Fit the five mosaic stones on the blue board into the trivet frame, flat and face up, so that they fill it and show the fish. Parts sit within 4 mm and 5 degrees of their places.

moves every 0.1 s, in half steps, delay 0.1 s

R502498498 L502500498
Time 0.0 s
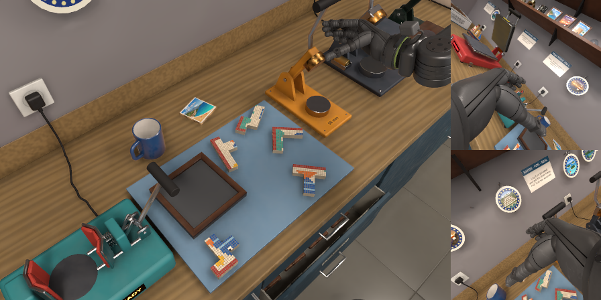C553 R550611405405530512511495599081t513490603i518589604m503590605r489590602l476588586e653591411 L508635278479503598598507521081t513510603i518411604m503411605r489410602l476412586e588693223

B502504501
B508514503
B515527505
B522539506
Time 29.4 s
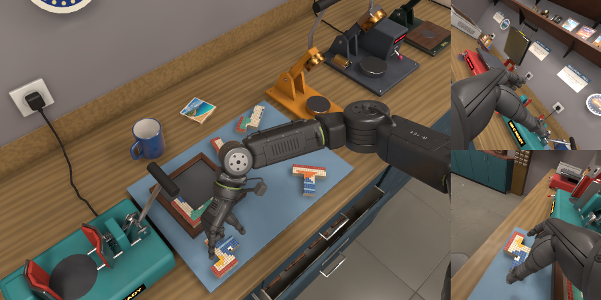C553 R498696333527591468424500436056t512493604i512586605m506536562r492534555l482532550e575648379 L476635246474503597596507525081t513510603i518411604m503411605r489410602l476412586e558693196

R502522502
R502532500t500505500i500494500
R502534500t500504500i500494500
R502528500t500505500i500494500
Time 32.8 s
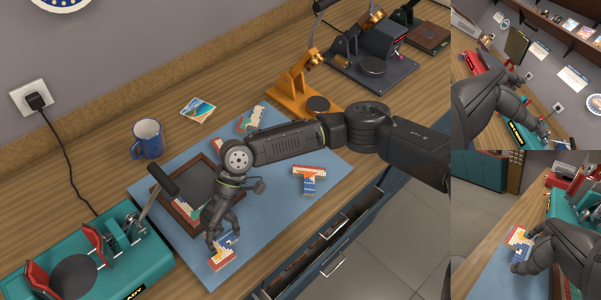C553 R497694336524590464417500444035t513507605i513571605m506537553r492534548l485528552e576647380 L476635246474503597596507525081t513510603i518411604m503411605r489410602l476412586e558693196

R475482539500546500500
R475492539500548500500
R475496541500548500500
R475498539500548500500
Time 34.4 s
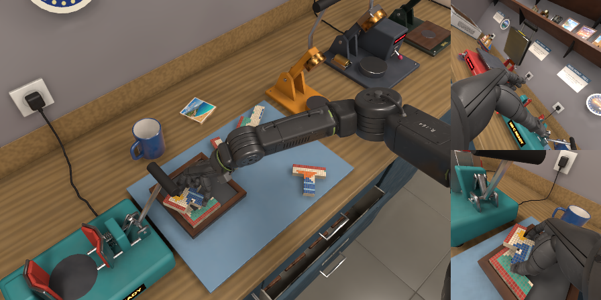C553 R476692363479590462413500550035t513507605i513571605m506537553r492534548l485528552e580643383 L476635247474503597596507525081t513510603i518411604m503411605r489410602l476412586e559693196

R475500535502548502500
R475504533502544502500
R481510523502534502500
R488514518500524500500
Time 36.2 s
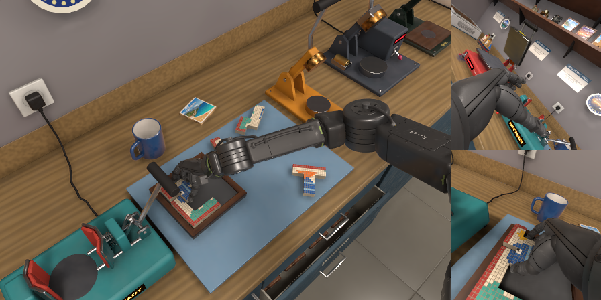C553 R470697370468590471433500574035t513507605i513571605m506537553r492534548l485528552e575648379 L476635247474503597596507525081t513510603i518411604m503411605r489410602l476412586e558693196

R502510500
R502508500
R502506500
R502504498
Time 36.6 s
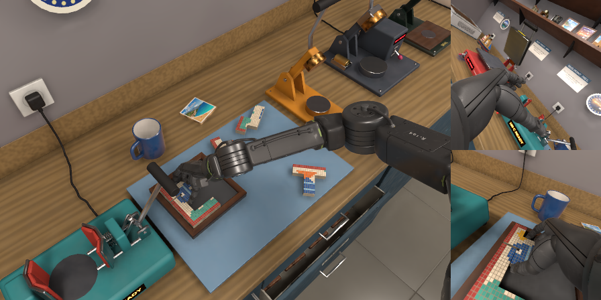C553 R470700370468590471433500574035t513507605i513571605m506537553r492534548l485528552e574648379 L476635246474503597596507525081t513510603i518411604m503411605r489410602l476412586e558693196

hold
hold
Rt502534493i503465492l500500501
R502498500t501512499i501488499l500500501
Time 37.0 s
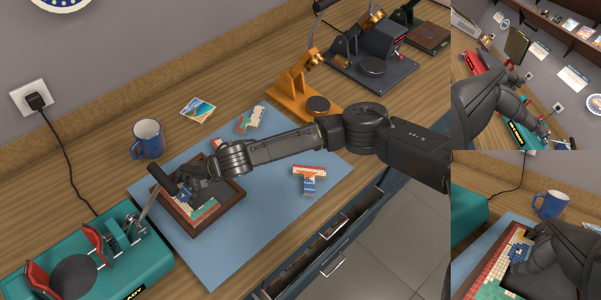C553 R470700369468590471433500574035t513507605i513571605m506537553r492534548l485528552e574649378 L476635246474503597596507525081t513510603i518411604m503411605r489410602l476412586e558693196

R502496500t500499500i501501500l501500500
R502492500t500499500i501501500l501500499
R502480500498498500500t500499500i501502500
R504468502500496500500t500499500i500502500
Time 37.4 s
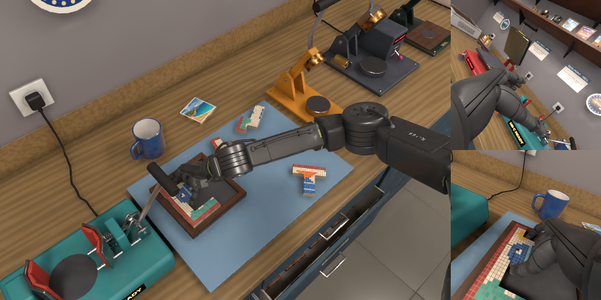C553 R470699370468590471433500574039t513504605i513574605m506537553r492534548l485528551e575648379 L476635247474503597596507525081t513510603i518411604m503411605r489410602l476412586e558693196

R512460512504486498500t500495499i500505500m500500501r500500501l500501500
R519464525508474496500t500491499i500510500m500499505
R527474535510464494500t500488499i500513499m500499506r500499505l499503499
R531486541512460492500t500492500i500508499m500499506r500499504l499502500e521468521
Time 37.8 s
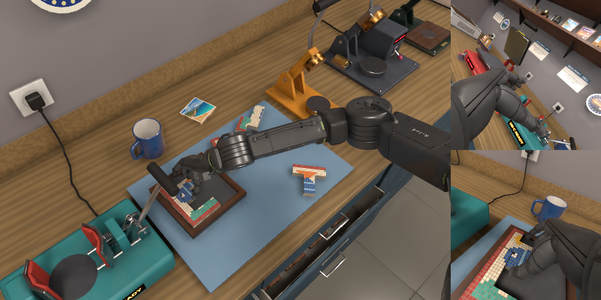C553 R472694372472591470426499567049t513498604i513582605m506537556r492534549l484529552e577644382 L476635246474503597596507525081t513510603i518411604m503411605r489410602l476412586e558693196

R533494545512458492500i500502500m500500505e520468519
R531494545514456492500r500500502l500501500
R533496545514456492500t500501500l500501500
R533496543514454492500i500499500r500500502
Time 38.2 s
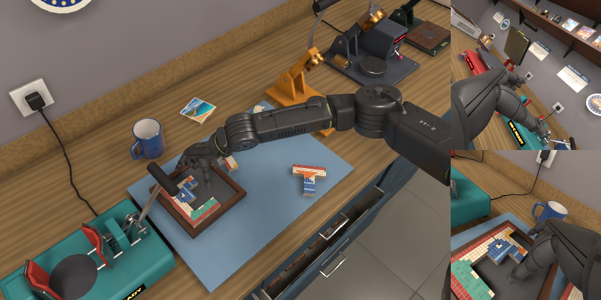C553 R478693380483594472412499547057t513492604i513586605m506536562r492533553l483531551e581639385 L477635247474503597596507525081t513510603i518411604m503411605r489410602l476412586e559692196

R533498543514456492500l500501500
R533496543514454494500r500500502
R533496543514454496500
R535496543514454498500l500501499
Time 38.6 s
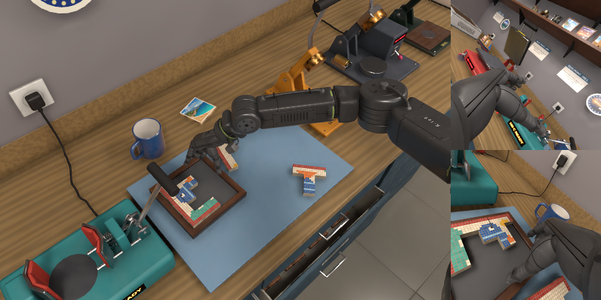C553 R484693388495597477402500520054t513492604i513583606m506536562r492533555l482532551e582638386 L476635247474503597596507525081t513510603i518411604m503411605r489410602l476412586e559693196

R535498541516456500500
R535498541516456502500
R535498541516456502500
R535498541516454502500
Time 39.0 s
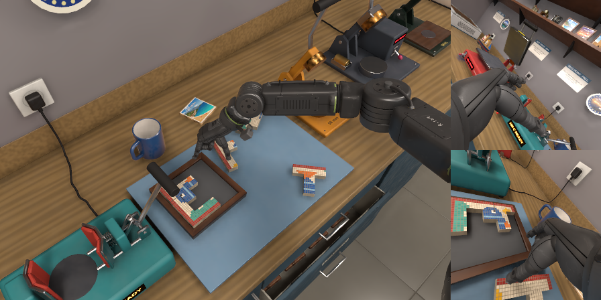C553 R490693396499599485400498494055t513492604i513583606m506536562r492533556l482533550e584639386 L477635247474503597596507525081t513510603i518411604m503411605r489410602l476412586e559693196

R535498541516454502500
R535500541516454502500
R533502539516458502500
R531508535514462500500
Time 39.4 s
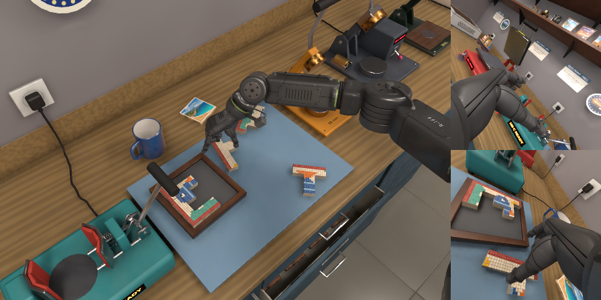C553 R495693403500600494405498469055t513492604i513583606m506536562r492533556l482533550e583639386 L477635247474503597596507525081t513510603i518411604m503411605r489410602l476412586e559693196

R523516527512470500500
R518520518508478500500
hold
R506508502
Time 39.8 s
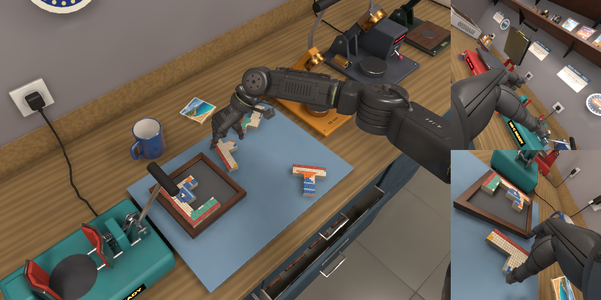C553 R498696407501600499410500456055t513492604i513583606m506536562r492533556l482533550e581640385 L477635247474503597596507525081t513510603i518411604m503411605r489410602l476412586e559693196

hold
hold
hold
R502508498t500505501i500500499
R502518498502500500500t500507501i500498500
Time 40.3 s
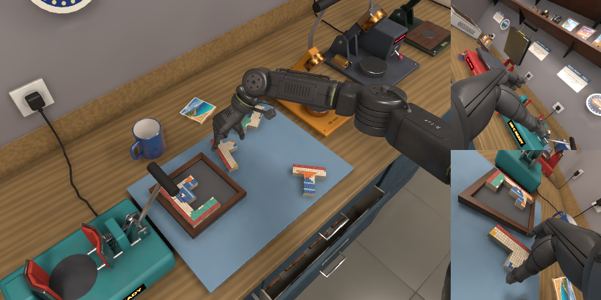C553 R499697408501600499411500455053t513493604i513582606m506536562r492533556l482533550e581641384 L477635247474503597596507525081t513510603i518411604m503411605r489410602l476412586e559693196

R502528498i500499499
R502530498t500505500i500501499
R502524498t500504500i500503499
R500516498i500503498
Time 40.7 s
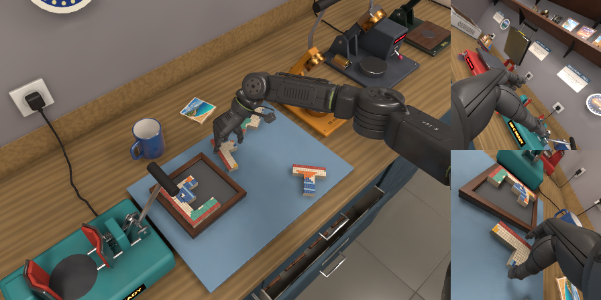C553 R499701408501600500411501455044t513500605i513577607m506536562r492533556l482533550e580643383 L477635247474503597596507525081t513510603i518411604m503411605r489410602l476412586e559693196

Rt500504500i500508498
hold
Rt500503500
Rt500503500
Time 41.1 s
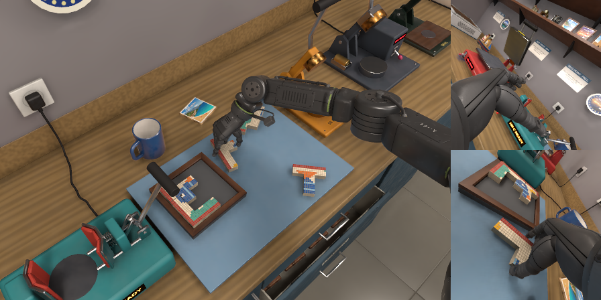C553 R499703408501600500411501455043t513504605i513582606m506536562r492533556l482533550e579643383 L477635247474503597596507525081t513510603i518411604m503411605r489410602l476412586e559693196

Rt500503500
Rt500503500
hold
Rt500503500
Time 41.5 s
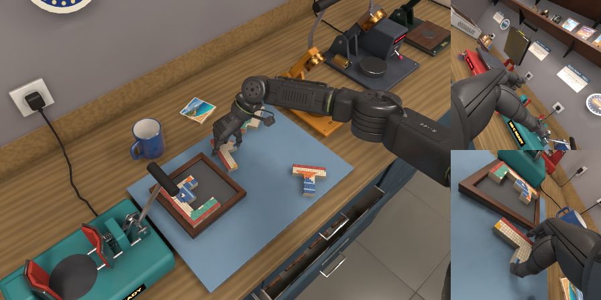C553 R499703408501600500411501455041t513506605i513583606m506536562r492533556l482533550e579643383 L477635247474503597596507525081t513510603i518411604m503411605r489410602l476412586e559693196

hold
Rt500498500i500501500
Rt500508500i500490502m500500499r500500499l500500499
Rt501524496i501474502m500500498r500500498l500500498
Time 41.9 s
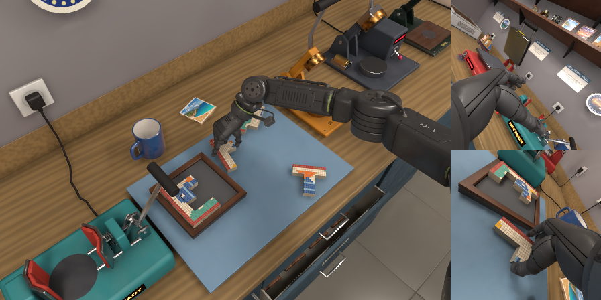C553 R499703408501600500411501455039t513508605i513582606m506536562r492533555l482533550e579643383 L477635247474503597596507525081t513510603i518411604m503411605r489410602l476412586e559693196

Rt503538489i502459497m500500497r500500497
Rt504539487i503458494m500500497l501500498
Rt504540486i504457492m500500497r500500498l501500498
Rm500500497r500500498
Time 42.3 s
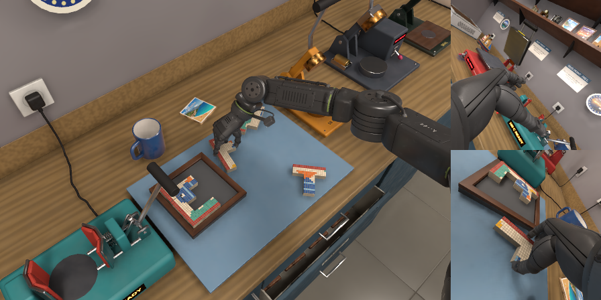C553 R499703408501600500411501455032t513512605i514576607m506536558r492533552l483533547e579643383 L476635247474503597596507525081t513510603i518411604m503411605r489410602l476412586e559693196

R502498498500500502500t503540485i502458491r500500498l500500498
Rt504540485m500500497r500500498l500500498
hold
Rt508540485m500500498r500500498l500500498
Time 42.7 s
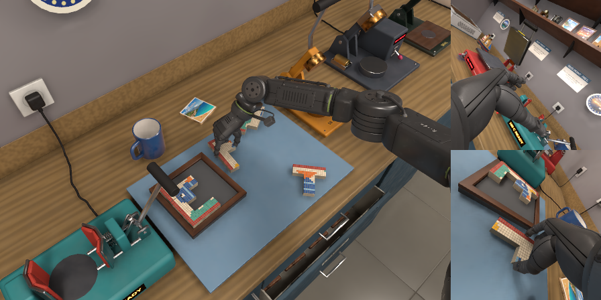C553 R499703408500600500411500455032t510512604i517576607m506537555r492533550l482533545e580644383 L477635247474503597596507525081t513510603i518411604m503411605r489410602l476412586e559693196

hold
Rt508540485m500501499r500501498l500501499
hold
hold
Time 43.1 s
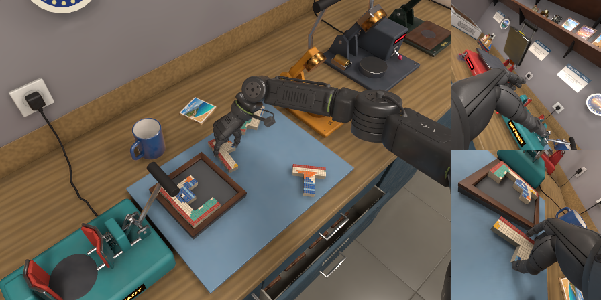C553 R499703408500600500411500455032t513512605i517577607m506537554r492534548l482534544e580644383 L476635247474503597596507525081t513510603i518411604m503411605r489410602l476412586e559693196

R502498496t507539485m500501499r499501499l500501499
hold
hold
hold
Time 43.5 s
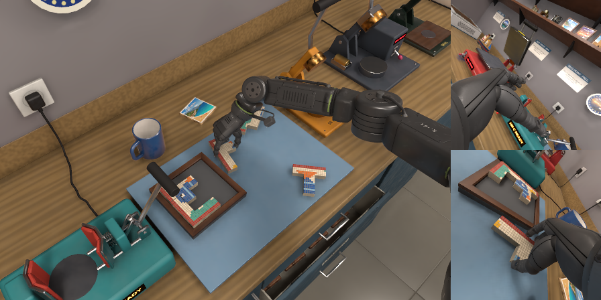C553 R499703408500600500411500455033t516512604i516576607m506538553r491535547l482535543e580644383 L477635247474503597596507525081t513510603i518411604m503411605r489410602l476412586e559693196

Rr500501500l502498504
hold
Rl501498504
Rt503540486l501498504
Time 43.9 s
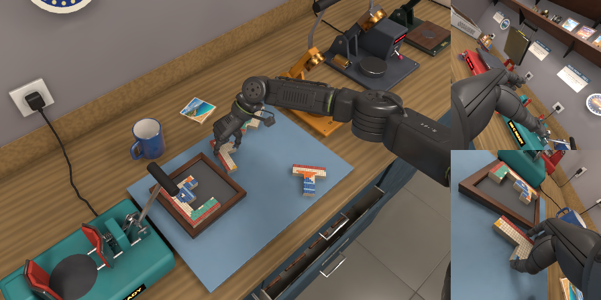C553 R499703408500600500411500455033t516512604i516576607m506538553r492535548l483533547e580644383 L477635247474503597596507525081t513510603i518411604m503411605r489410602l476412586e559693196

Rl502498503
Rl502498503
hold
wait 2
R502490498496500498500
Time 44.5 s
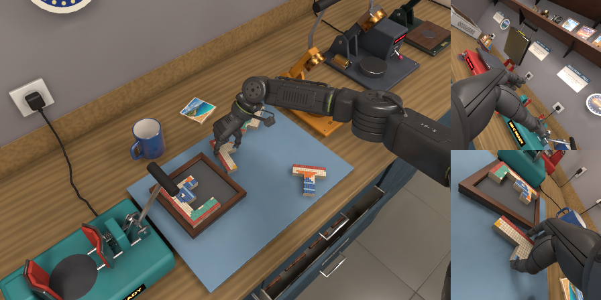C553 R499703408500600500411500455033t516512605i516576607m506538553r492536548l484530550e580644383 L477635247474503597596507525081t513510603i518411604m503411605r489410602l476412586e559693196

R502478498492502496500
R498452494492506496500e496474508
R492432490494514498500
R486436484496526498500
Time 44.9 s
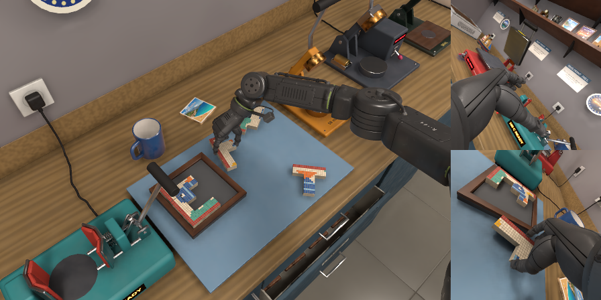C553 R498695407502600496409500459033t516512605i516576607m506538553r492536548l484530550e580640384 L476635247474503597596507525081t513510603i518411604m503411605r489410602l476412586e559692196

R483454476498536500500
R477476471498544500500
R475488469500546500500
R475494467500546500500
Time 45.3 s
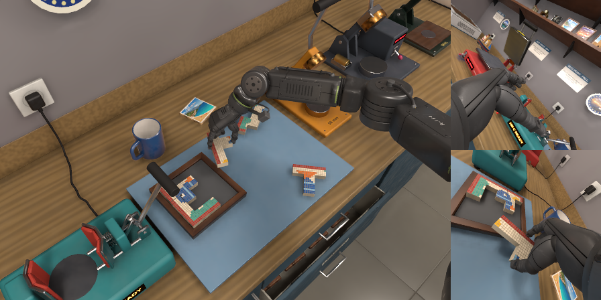C553 R494692403502600495402501483033t516512605i516576607m506538553r492536548l484530550e584638386 L477635247474503597596507525081t513510603i518411604m503411605r489410602l476412586e559692196

R475496467500546502500
R475496467500546502500
R475496467500546502500
R475498467500548502500e488488500
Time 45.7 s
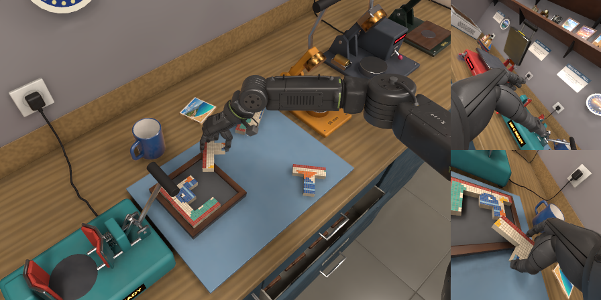C553 R490692398501600495400501506033t516512605i516576607m506538553r492536548l484530550e585636387 L477635247474503597596507525081t513510603i518411604m503411605r489410602l476412586e559692196

R475498467498548500500
R475496469498548502500
R475496469500546500500
R475496469500546500500
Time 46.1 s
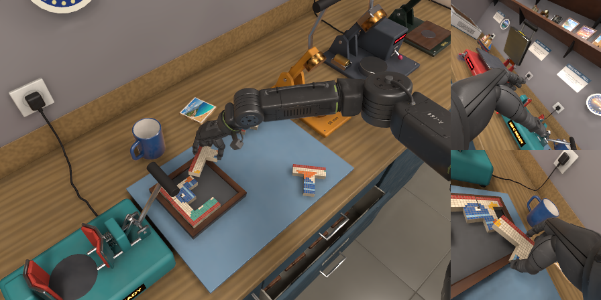C553 R485692393499600495407501536033t516512605i516576607m506538553r492536548l484530550e582635386 L476635247474503597596507525081t513510603i518411604m503411605r489410602l476412586e558693196

R475496469500546500500
R475498467500548502500
R475498469500548502500
R477500471502546502500
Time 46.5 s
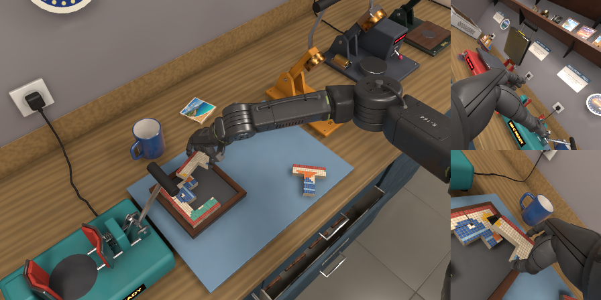C553 R481692389498600495418501557033t516512605i516576607m506538553r492536548l484530550e576636384 L476635247474503597596507525081t513510603i518411604m503411605r489410602l476412586e558693196

R479504473502540500500
R485510478500532500500
R488514484500522500500
hold
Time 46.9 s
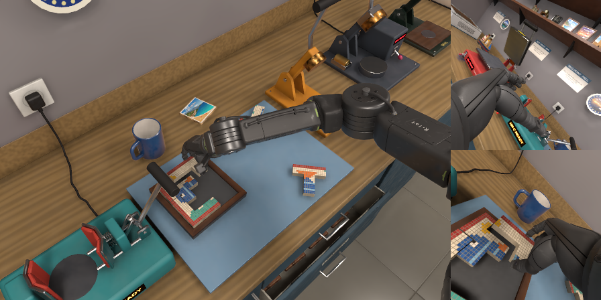C553 R478693385497600496431501572033t516512605i516576607m506538553r492536548l484530550e571638380 L476635246474503597596507525081t513510603i518411604m503411605r489410602l476412586e558693196

hold
R502500498500502500500
hold
hold
hold
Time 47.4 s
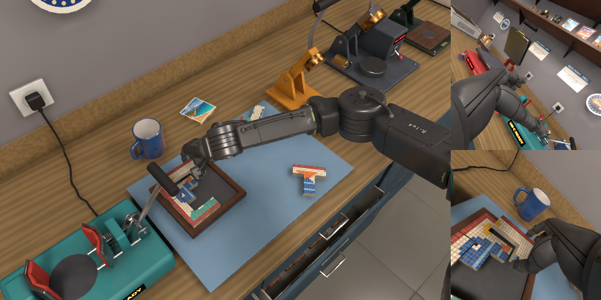C553 R477694385497600496433501574033t516512605i516576607m506538553r492536548l484530550e570639379 L476635247474503597596507525081t513510603i518411604m503411605r489410602l476412586e559693196

R502498498502500498500
R500498498506500494500
R500500498508500492500
R500502498
R502506500504500496500
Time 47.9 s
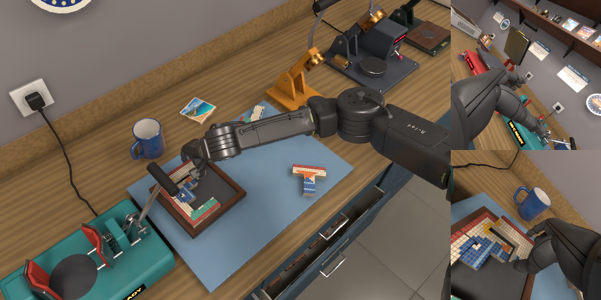C553 R477695384500600499433501574033t516512605i516576607m506538553r492536548l484530550e568639378 L476635246474503597596507525081t513510603i518411604m503411605r489410602l476412586e558693196

R502508500
R502510498
R502510496e494500496
R502510494e494500496
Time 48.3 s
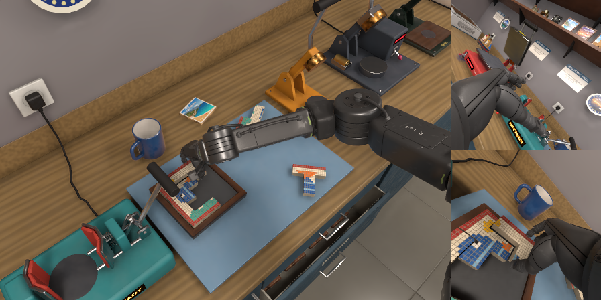C553 R477696385501600500433501574033t516512605i516576607m506538553r492536548l484530550e567639378 L476635247474503597596507525081t513510603i518411604m503411605r489410602l476412586e559693196

R502510496e492502496
R502510498e494504496
R502510498
R502508500
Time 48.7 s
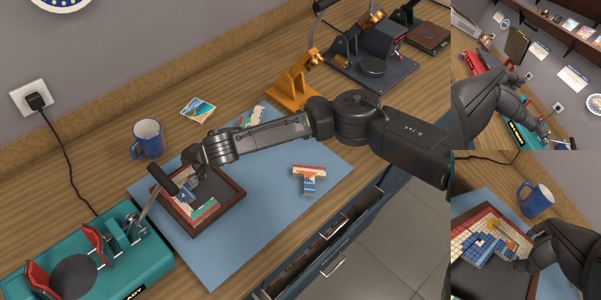C553 R477699384501600500433501574033t516512605i516576607m506538553r492536548l484530550e567640377 L476635246474503597596507525081t513510603i518411604m503411605r489410602l476412586e559693196

R502506500
R502504500
hold
hold
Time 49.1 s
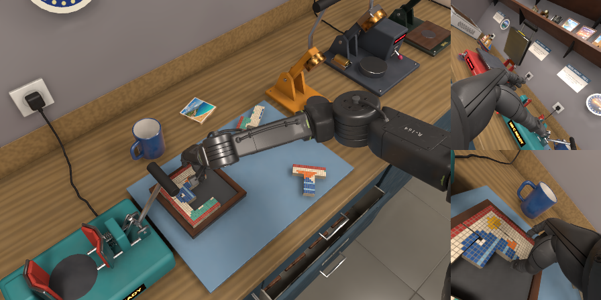C553 R477699384501600500433500574033t516512605i516576607m506538553r492536548l484530550e567640377 L477635246474503597596507525081t513510603i518411604m503411605r489410602l476412586e559692196

hold
Rt501522496i500478499l500499501
R502502500t500501500i500500501l500501500
R502500500t500499500i500501500l500501500
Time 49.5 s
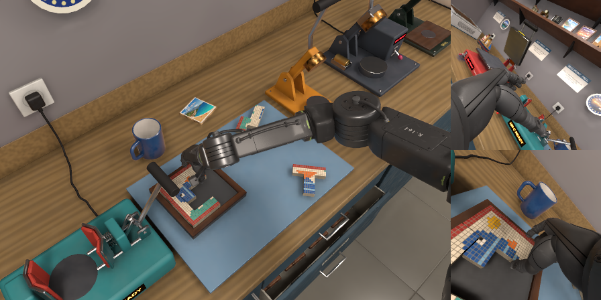C553 R477700384501600500433500574035t516510605i516577607m506538553r492536548l484529551e567640377 L477635246474503597596507525081t513510603i518411604m503411605r489410602l476412586e559693196

R502496500t500499500i500502500
R504482500500498498500t500499500l501500500
R508468500500496498500t500499500i500502500
R522460499504484498500t499493499i499507498m500499504r500500501l500501500
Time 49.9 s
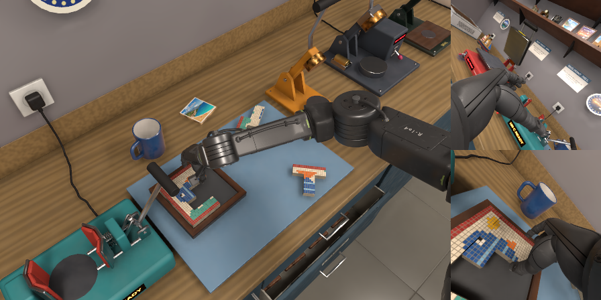C553 R478697384502600501432501573039t516508605i516580607m506538553r492536547l484530550e567639378 L476635247474503597596507525081t513510603i518411604m503411605r489410602l476412586e559693196

R538464499506472498500t498490500i498507498m500498506r500497503
R554476499508462498500m500498506r500498505l499502499
R560488500508456498500t498496500i498502499m500500505r500499503
R564496500508452498500t499500500i499499500m500500504r500500502l500501500
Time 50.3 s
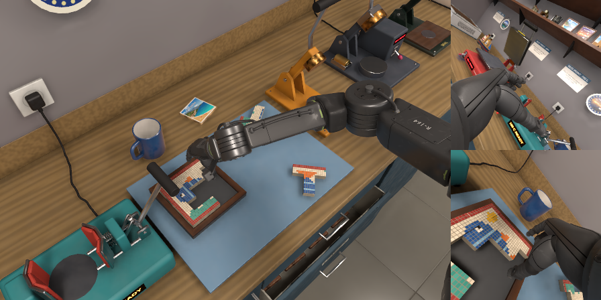C553 R486693385502600506417498556050t513498605i513585605m506536560r492534552l482532550e576636384 L477635246474503597596507525081t513510603i518411604m503411605r489410602l476412586e559693196

R564498500508452496500t499501500i499498500r500500502
R564500502508452496500i499497500
R564500500508452496500i500497500r500500502l500501500
R564500500508452498500i500496500r500500502
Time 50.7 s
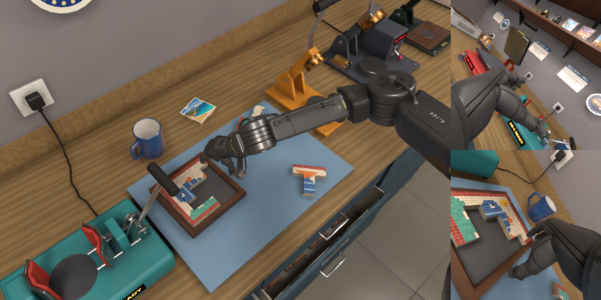C553 R495693385501599511406498534047t513499605i512582605m506536562r492534553l482532550e589634389 L476635247474503597596507525081t513510603i518411604m503411605r489410602l476412586e559693196

R564498500510452498500e568476518
R564498500510452498500
R566498500510452496500r500500501
R566498500508452496500
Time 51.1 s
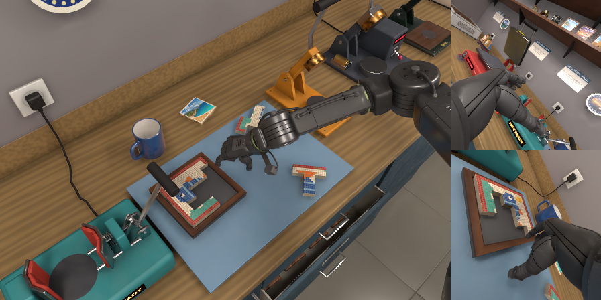C553 R507693385498598518400498503046t513499605i513579605m506536562r492534555l482533550e600631391 L477635247474503597596507525081t513510603i518411604m503411605r489410602l476412586e559693196

R564498500508452496500
R564500502508452496500
R564500502508454498500
R564500502508454500500
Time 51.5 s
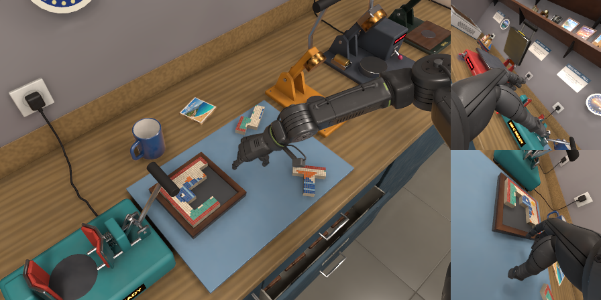C553 R516693386495598521402500479046t513499605i513579605m506536562r492534556l482533550e611628392 L477635247474503597596507525081t513510603i518411604m503411605r489410602l476412586e559693196

R566498502508452504500
R566498502508452506500
R566498502508452506500
R564500502506452506500
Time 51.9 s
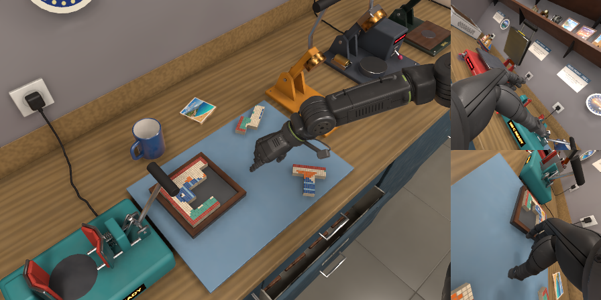C553 R528693387485596523413498450046t513499605i513579605m506536562r492534556l482533550e622625391 L477635247474503597596507525081t513510603i518411604m503411605r489410602l476412586e559693196

R564500500506452506500
R564498502506452508500
R564498502506450508500
R566498502506450508500
